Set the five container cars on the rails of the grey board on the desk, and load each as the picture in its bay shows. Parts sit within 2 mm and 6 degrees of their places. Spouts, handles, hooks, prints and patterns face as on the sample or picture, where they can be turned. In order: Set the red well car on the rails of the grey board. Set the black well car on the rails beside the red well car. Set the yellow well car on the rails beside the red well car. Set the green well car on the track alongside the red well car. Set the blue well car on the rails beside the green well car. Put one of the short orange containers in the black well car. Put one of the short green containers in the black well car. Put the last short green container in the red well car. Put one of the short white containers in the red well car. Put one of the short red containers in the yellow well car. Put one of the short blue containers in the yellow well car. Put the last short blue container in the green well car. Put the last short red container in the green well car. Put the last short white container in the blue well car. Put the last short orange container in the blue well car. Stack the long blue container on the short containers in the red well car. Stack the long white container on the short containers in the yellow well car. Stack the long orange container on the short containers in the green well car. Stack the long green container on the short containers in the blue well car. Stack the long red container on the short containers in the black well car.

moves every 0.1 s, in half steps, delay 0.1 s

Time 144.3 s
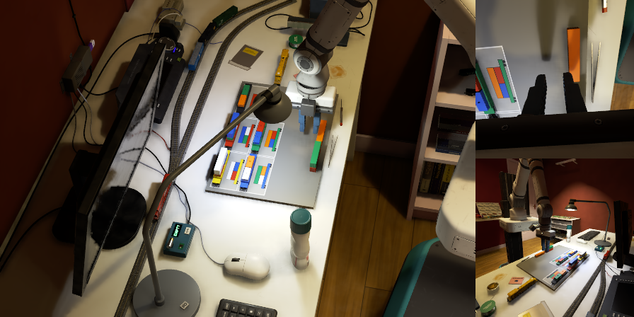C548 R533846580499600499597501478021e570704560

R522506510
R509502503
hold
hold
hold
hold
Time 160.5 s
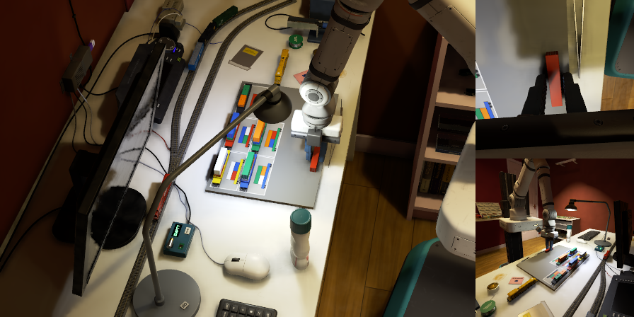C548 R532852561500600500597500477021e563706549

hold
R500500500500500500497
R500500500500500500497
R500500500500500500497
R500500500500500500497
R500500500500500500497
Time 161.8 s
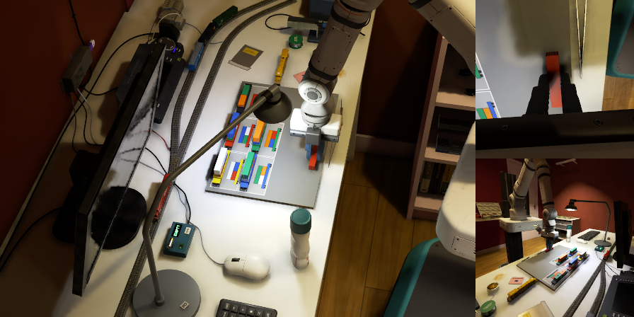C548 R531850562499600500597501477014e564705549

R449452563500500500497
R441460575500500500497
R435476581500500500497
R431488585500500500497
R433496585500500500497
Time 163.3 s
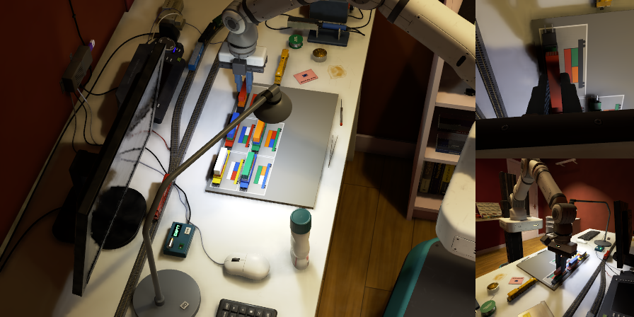C548 R490844614500600500597500477014e555733572

hold
R500500500
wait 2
R500498500500500500497
R500498500500500500497
R500500500500500500497
R501500498500500500497
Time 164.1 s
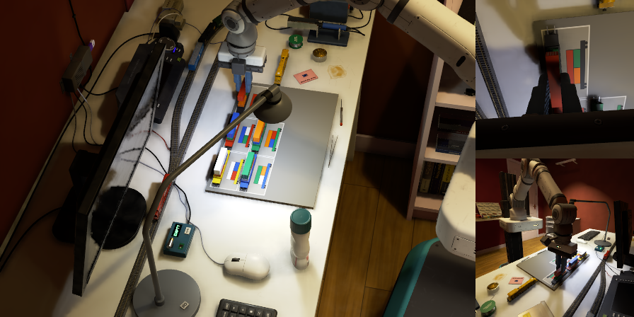C548 R490845614500600500597500477014e555733572

R501500498500500500497
R500498500500500500497
R500498500500500500497
R502500501500500500497
R500502500500500500497
R500508500500500500497
R500510500500500500497
R501510498500500500497
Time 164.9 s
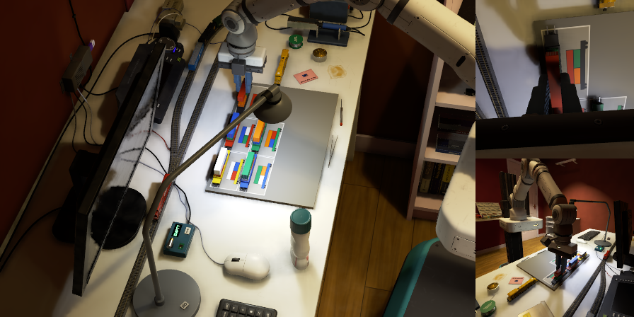C548 R490846614500600500597500477014e555734572

R500506500500500500497
R500506500500500500497
R502504501500500500497
R502502501500500500497
hold
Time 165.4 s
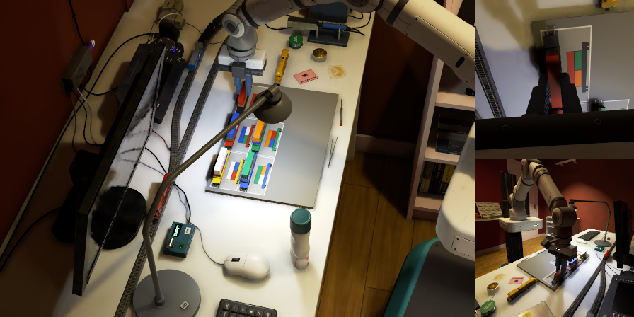C548 R490847614500600500597500477014e554735572

hold
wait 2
R500500500500500500510
R500500500500500500507
hold
hold
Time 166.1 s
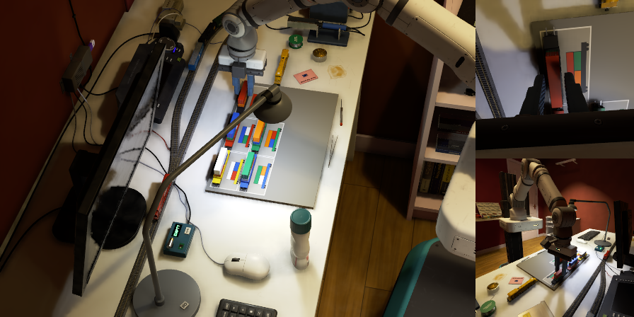C548 R490847614500600500597500477023e554735572

R500496500
R500492500
R500486500
R501476498
R504466495500500500539
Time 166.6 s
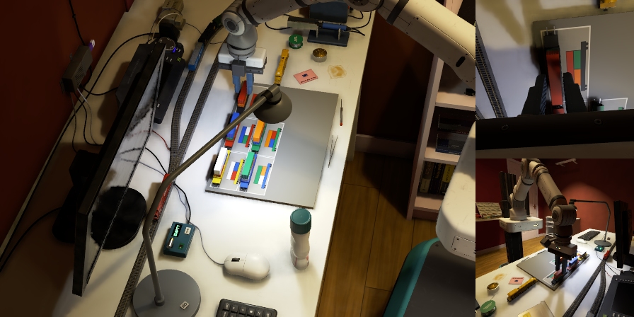C548 R490844614500600500597500477021e555733572

R512460489
R524458479
R542456463
R557454450
R567456440
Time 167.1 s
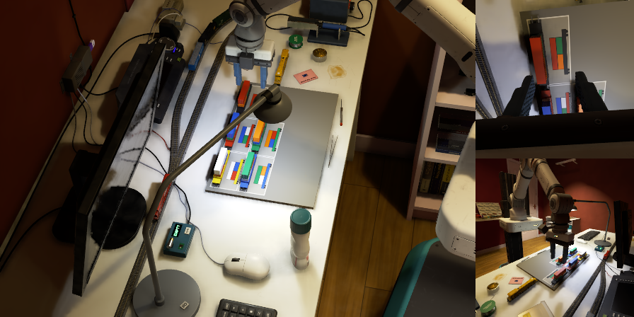C548 R498834607499600500597501477060e561718567

R570456435
R573456434
R575456434
R573458434
R573458434
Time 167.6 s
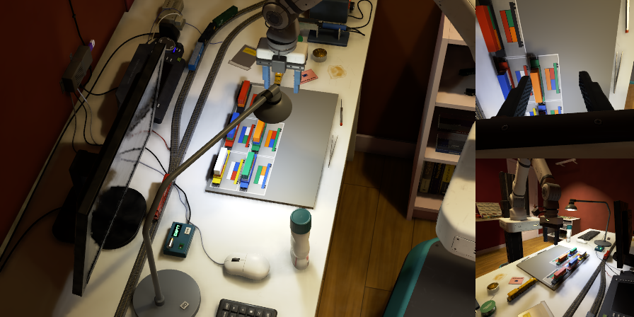C548 R515823591499600500597501477060e572702558

R573456434
R569458439
R563464445
R549472455
R533482471
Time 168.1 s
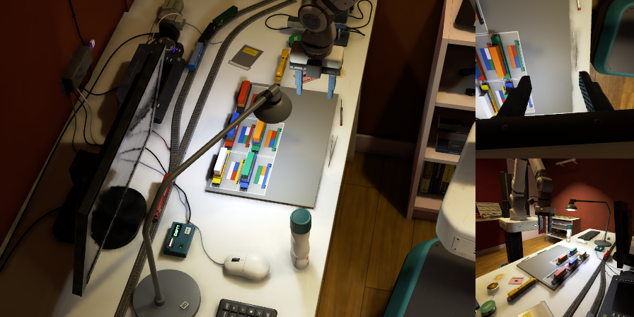C548 R533813576499600500597501477060e587687546

R516490484
R506496494
hold
hold
hold
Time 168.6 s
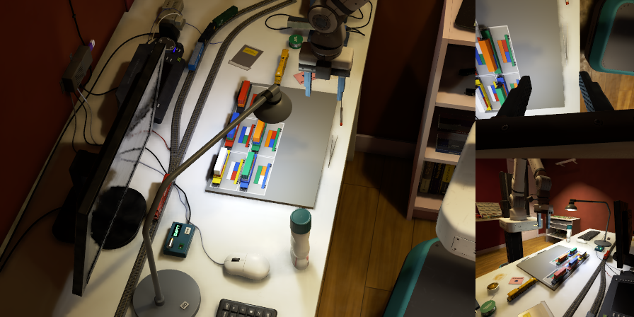C548 R536811572500600500597500477060e592684543

hold
hold
hold
hold
hold
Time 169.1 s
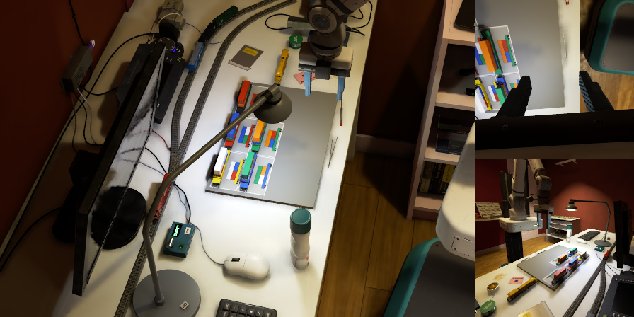C548 R536811573500600500597500477060e592684543

hold
hold
hold
R500500500
done
